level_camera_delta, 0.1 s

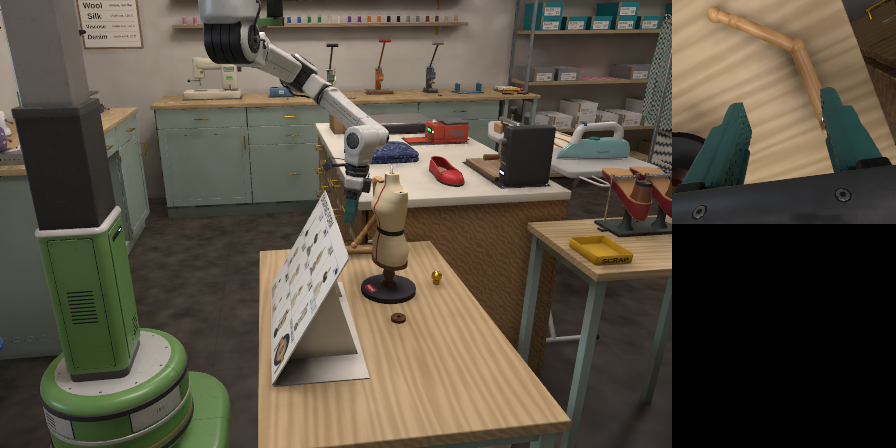R 39 514 1441, -12 99 2, 17 0 99, 55. Base. Camera 654, 0 35 94, 100 1 0

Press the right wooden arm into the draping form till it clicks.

R489536518499482491500 B500500500
